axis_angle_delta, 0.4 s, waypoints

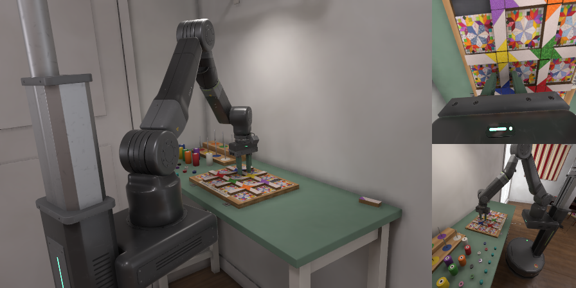R 583 97 37, 1 0 -100, -96 28 0, 34. Base. Camera -456 -707 478, 72 65 -24, 66 -75 -6

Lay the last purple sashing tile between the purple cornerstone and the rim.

position: 0.7 -14.8 1.6; rotation: -0.21 -0.77 0.60 5.3
base: 0.0 0.0 0.0
